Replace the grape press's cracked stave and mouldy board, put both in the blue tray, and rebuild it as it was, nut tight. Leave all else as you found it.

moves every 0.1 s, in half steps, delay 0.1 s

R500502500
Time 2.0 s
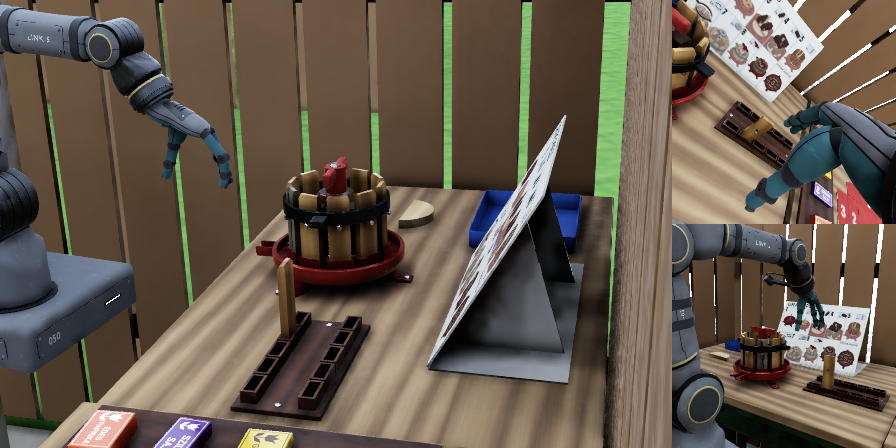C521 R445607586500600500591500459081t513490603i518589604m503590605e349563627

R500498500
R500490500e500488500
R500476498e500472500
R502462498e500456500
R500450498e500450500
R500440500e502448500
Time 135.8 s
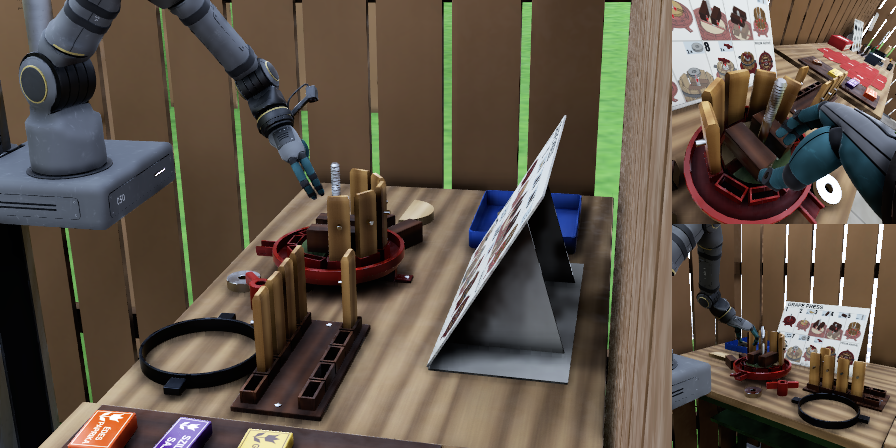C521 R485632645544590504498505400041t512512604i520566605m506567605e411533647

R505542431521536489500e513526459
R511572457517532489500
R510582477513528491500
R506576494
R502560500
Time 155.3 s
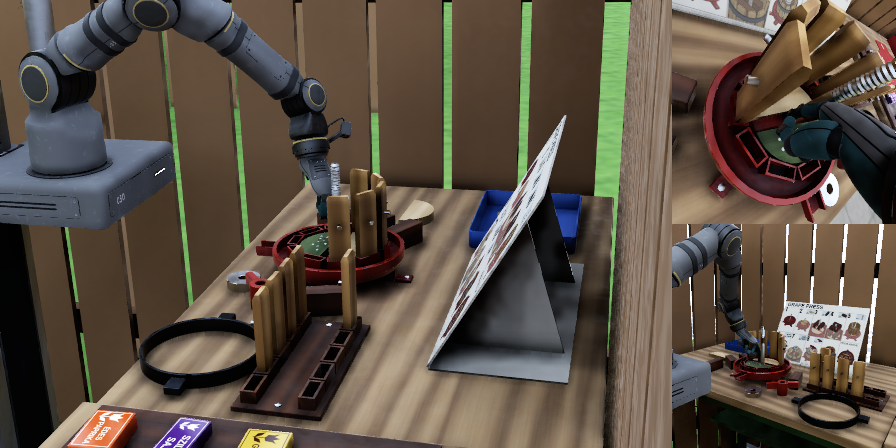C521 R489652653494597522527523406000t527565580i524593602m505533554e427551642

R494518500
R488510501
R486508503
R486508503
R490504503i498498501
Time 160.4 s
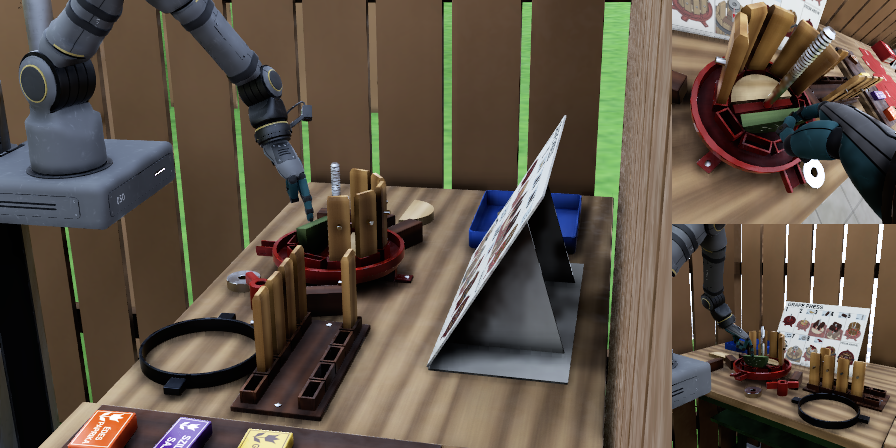C521 R477644655507598517530514406000t527565580i519590603m505533554e416537647

hold
R496504502i502500500
R494504502i502500500
R492504503i501501500
R492502503i503502499
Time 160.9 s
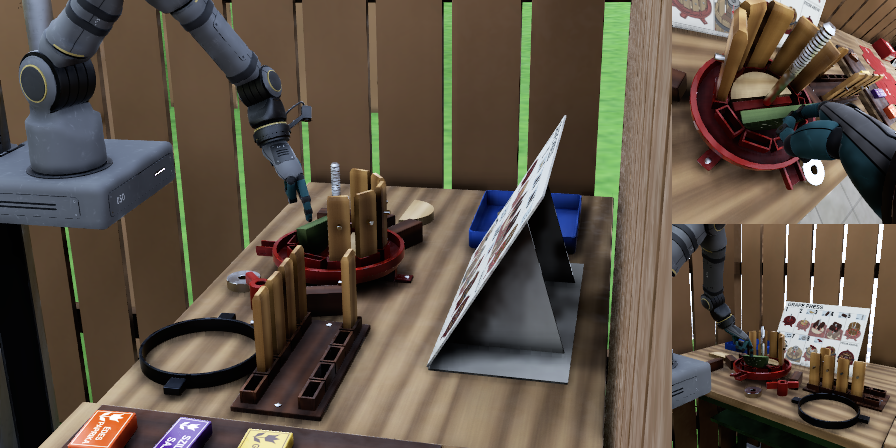C521 R477644656507598518530515406000t527565580i522590603m505533554e416537647

Ri502502499
hold
Ri501501500
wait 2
R500486498
R500468498
R500450500
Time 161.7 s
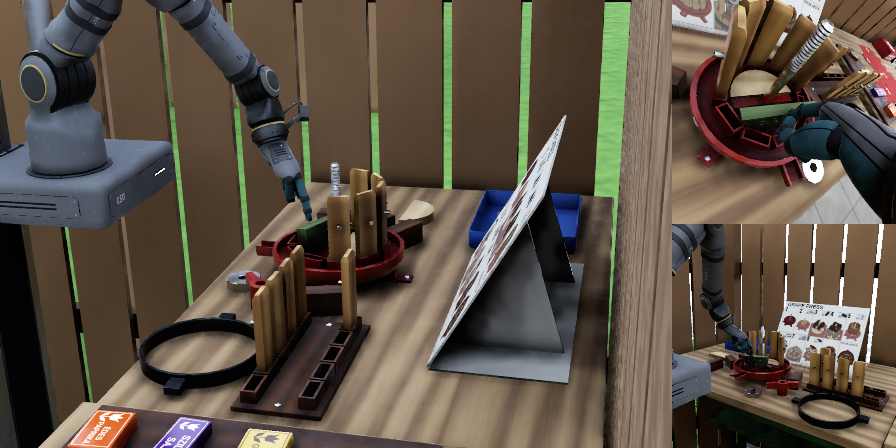C521 R476642656507598518530515406000t527565580i524592602m505533554e414535647

R500444500
R500458500
hold
R500496500
hold
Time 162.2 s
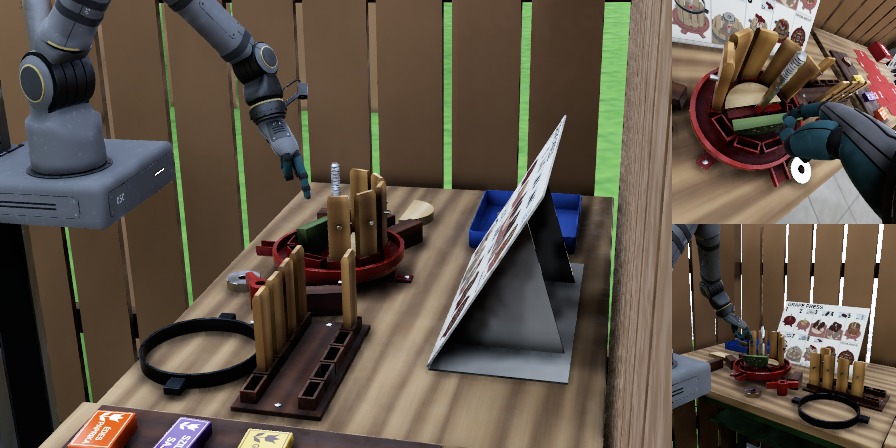C521 R476633656507598518530515406000t527565580i524592602m505533554e409531649

hold
Rt500499502i499500500
Rt499487513i496499501m500501501
Rt494460526i492498502m500502504
Rt490438523i492497502m501502506
Rt488439511i493497501m501501505
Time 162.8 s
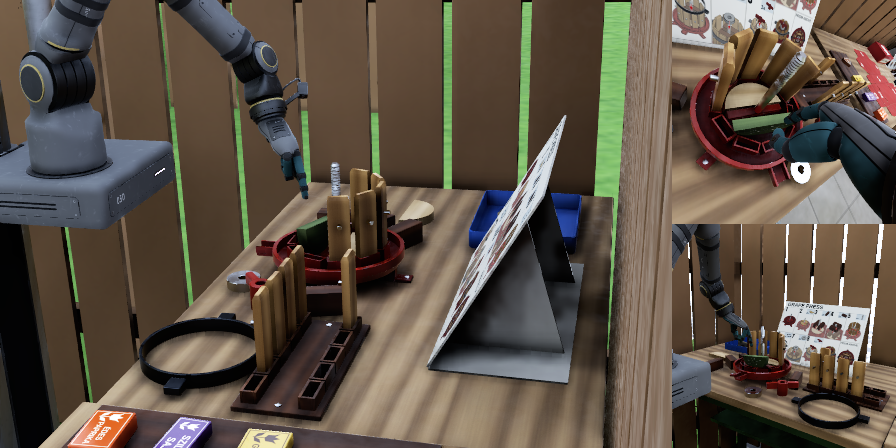C521 R476633656507598518530515406019t523532604i517591603m505535558e409531649

Rt490458499m500501504
Rt494479496m500501503
hold
Rm500501501
R502506496498494498500t499508501i499495502
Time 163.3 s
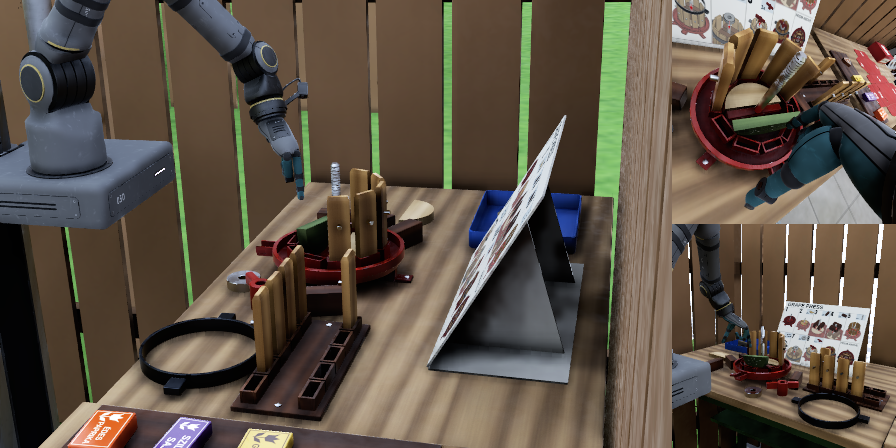C521 R476633656507598518530515406060t513490603i513589604m505536562e409531649

R501512490492482495500t499515501i499489502
R505518482487470491500t500514500i500490501
R508522473485462487500t500511500i500488500
R512524465485458487500t500504500i500490500
R515522461487458489500t500504500i500499500
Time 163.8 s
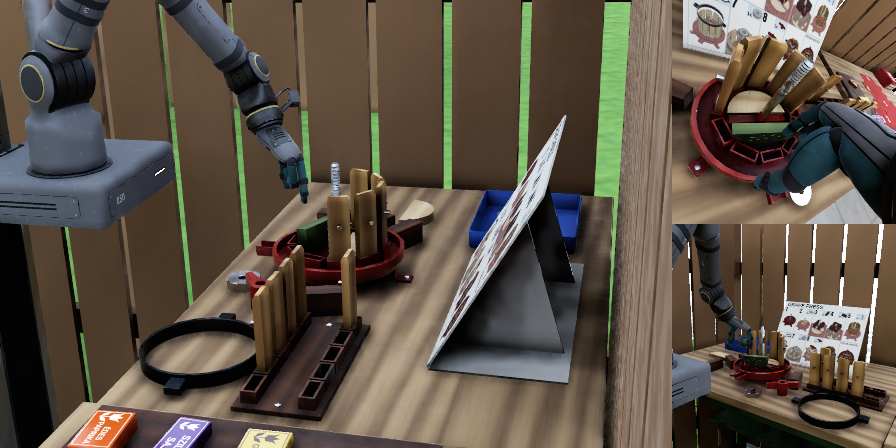C521 R477637651510599511550505413035t513507605i513573605m505537562e409531649

R517518457489458489500t501514499i501491500m500500499
R521514454489458491500t500501500i500499500m500500501
R521512454489458491500t500499500i500497500m500500501
R521508456489456491500m500500501e489510461
R517502459491456493500e483510457
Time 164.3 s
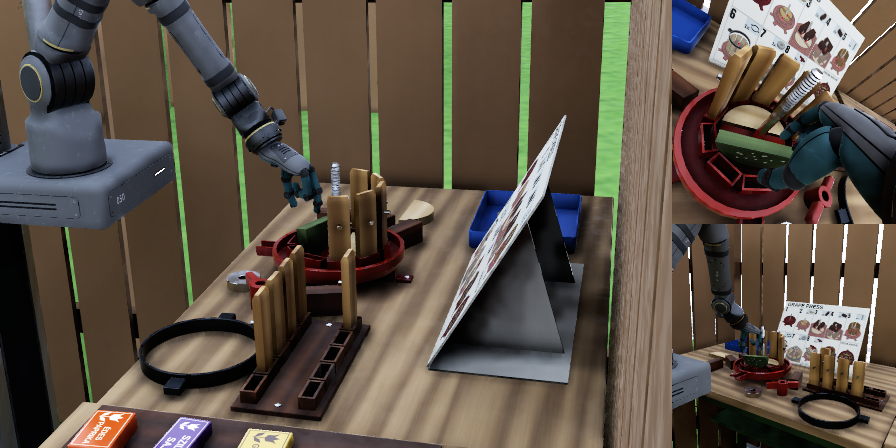C521 R482640642514599507575494434030t513511605i513569606m505537563e408533644

R514498467491456493500m500500499
R510504477492460495500
R505518490494464494500
R502530498496474496500
R500536500
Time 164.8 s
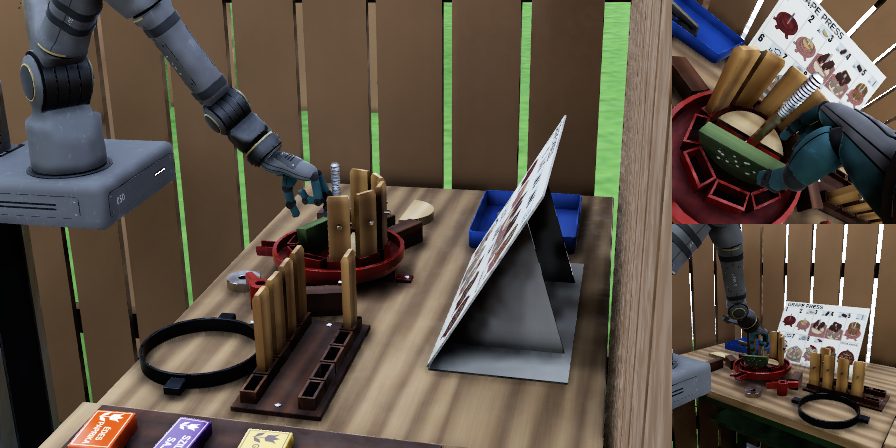C521 R484642637516598506590487459030t513510605i513569606m505537562e405537634

R500538500
R500538500
R500530500
R500518500
hold
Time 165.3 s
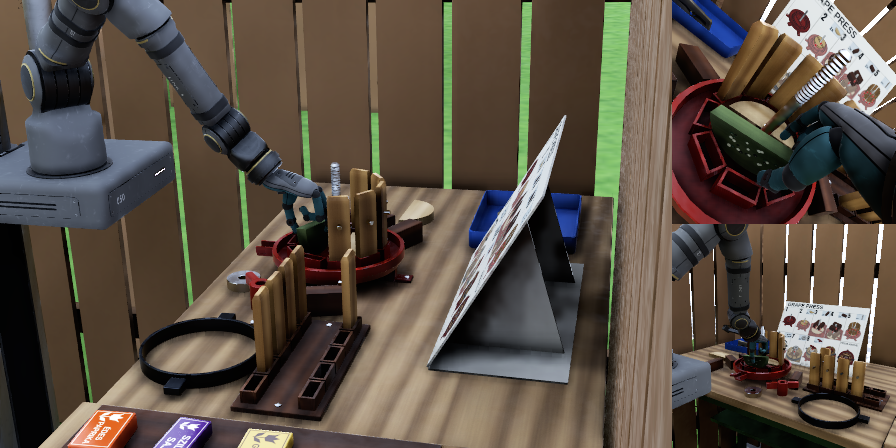C521 R484648637517598506591487461030t513510605i513569606m505537562e408542629

R500504500
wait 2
Rt500505500i500495500
hold
Rt500505500i500495500
Rt500504500i500494500
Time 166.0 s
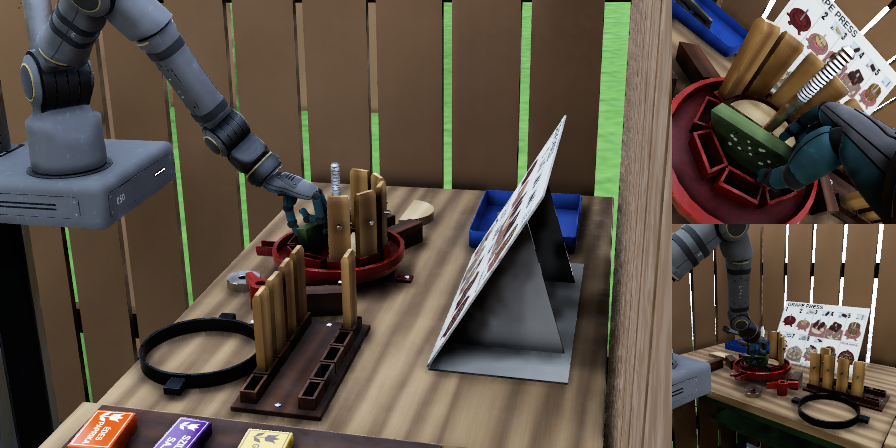C521 R484649637517598506591487461024t513514605i513565606m505537562e408542629

Rt500504500i500494500
Rt500504500i500493500
Rt500504500i500493500
Rt500504500i500493500
Rt499504500i500493500
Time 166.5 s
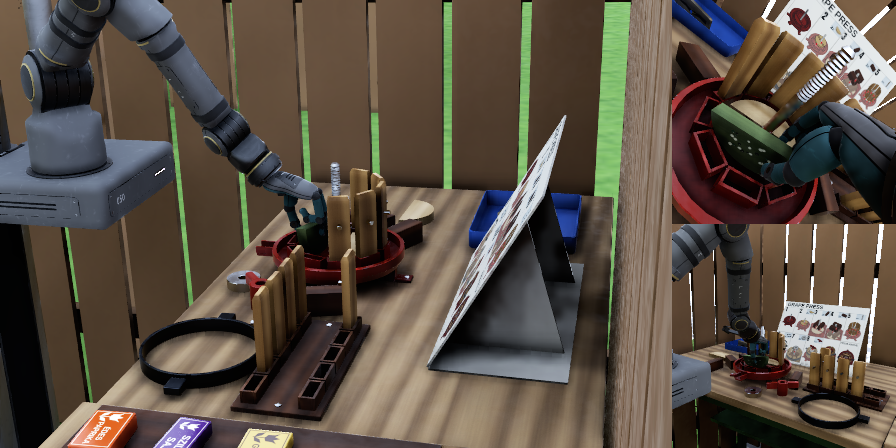C521 R484649637517598506591487461014t513519605i513555606m505537562e408542629

Rt499505500i500493500
Rt500505500i501494500
Rt500503500i500499499
Rt501506499i502491497
Rt501512496i502485494m500500497
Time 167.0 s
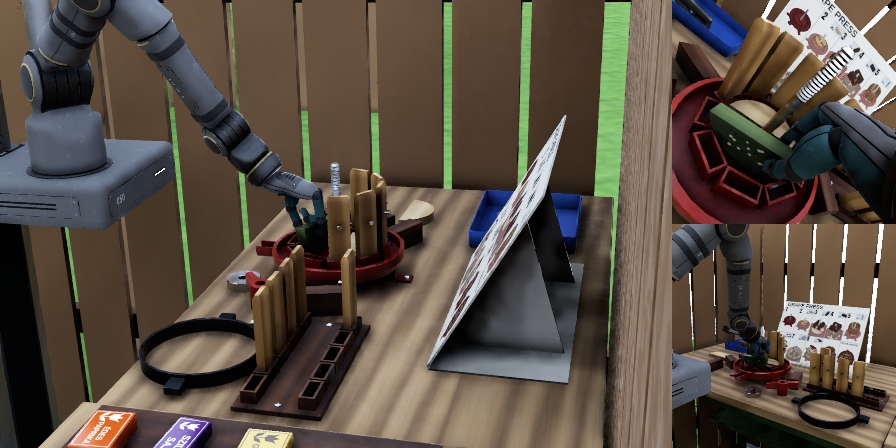C521 R484648637517598506591487461008t513523605i513551606m505537562e408542629

Rt501517494i503481492
Ri503482493
Ri503482493m500500497
hold
Rm500500497
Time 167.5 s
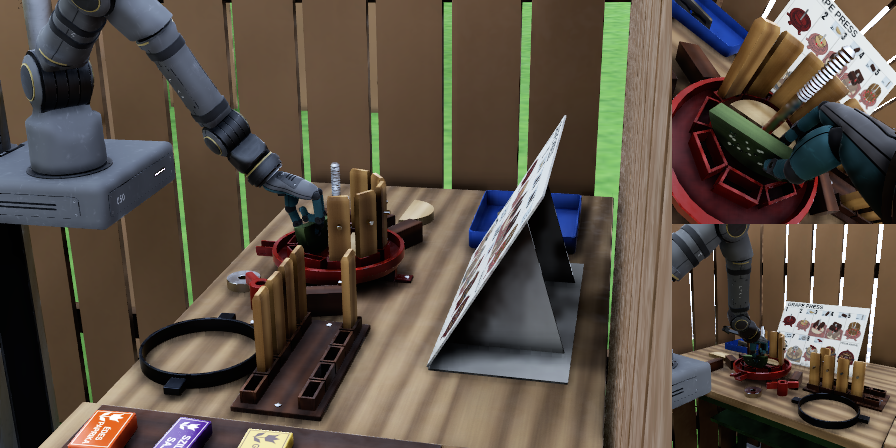C521 R484649637517598506591487461006t513524604i515549606m505537558e408542629

hold
Rt501516495i501481492m500500498
hold
Rm500500498
hold
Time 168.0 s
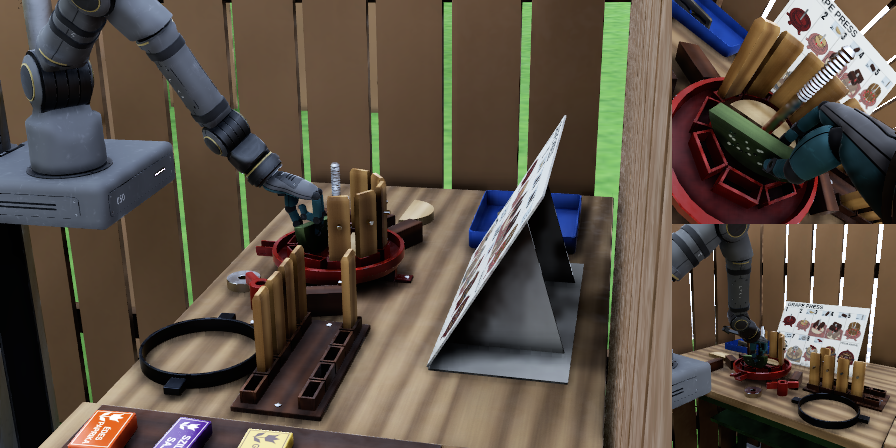C521 R484649637517598506591487461006t513524604i513548606m505537554e408542629

hold
Ri503482493m500501499
R496488500498500498500
R492462503
R487446515493502492500
R486446533491506487500
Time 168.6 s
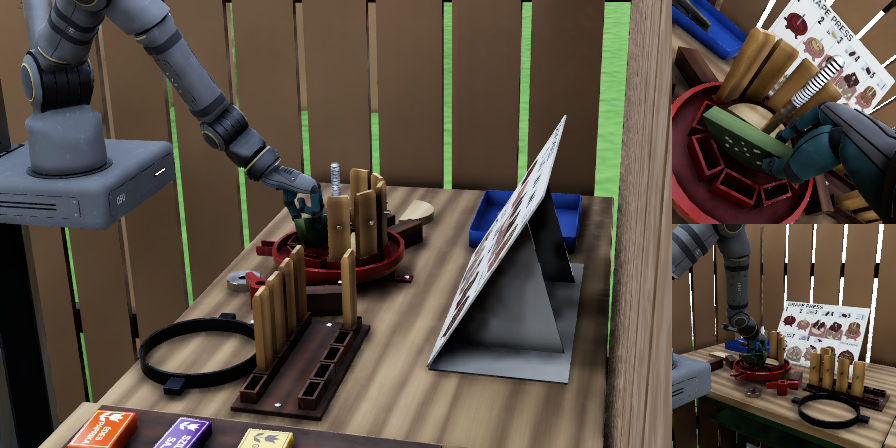C521 R483643638519598504591485461006t512524604i519548606m505538553e406538632

R496462562487508481500t504517495i497482492m500500499
R511486596487508481500t507517495e538504531
R528502618487506483500e568528529
R545510625489506487500t509517495e585542534
R566506616489506491500e585548544
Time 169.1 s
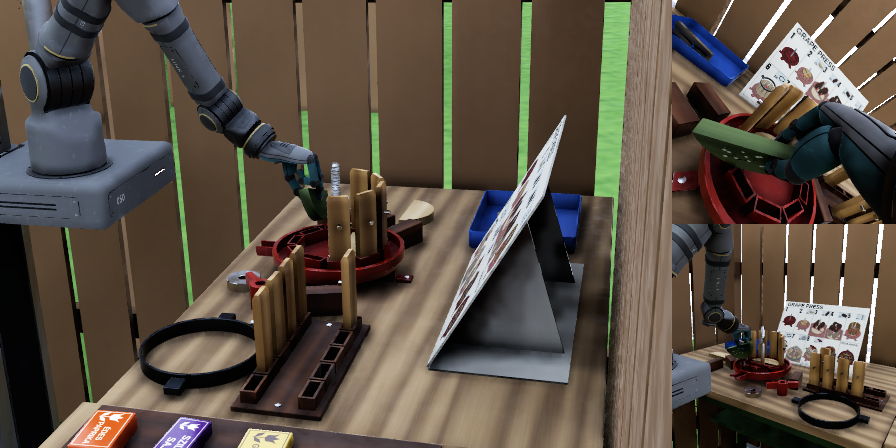C521 R486639658531595494585469458006t512524604i517548606m505538552e414539640

R589498598491508493500e580550549
R609490565492508495500e565548542
R622482528492508497500e550546531
R625478487492508497500
R625474455494506496500
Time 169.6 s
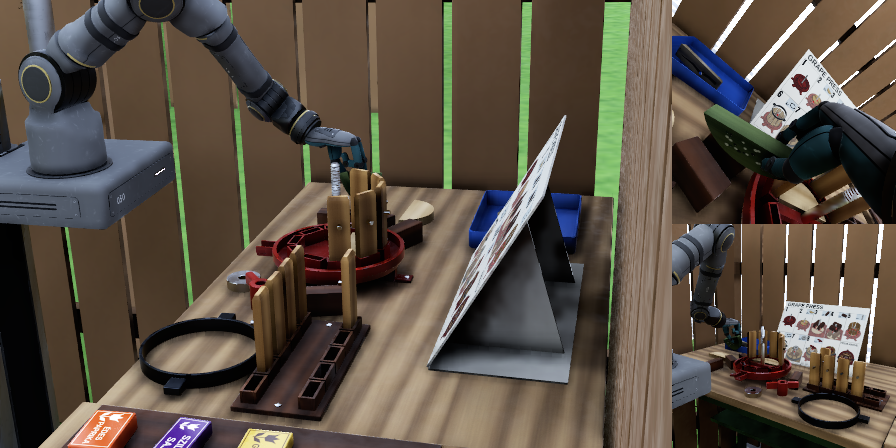C521 R510636670534593485581463455007t516523605i517548606m505538552e428550648

R620474432496504496500
R612476414496504498500
R604478403496504498500
R595480397e519546483
R581484400496502496500e517548481
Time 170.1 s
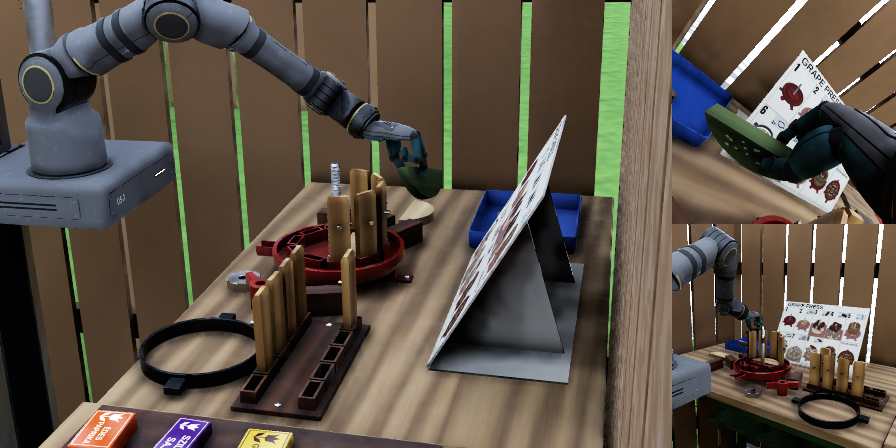C521 R534631653534592481579461453007t516523605i517548606m505538552e433558648

R564490415
R544494439
R522498464
hold
hold
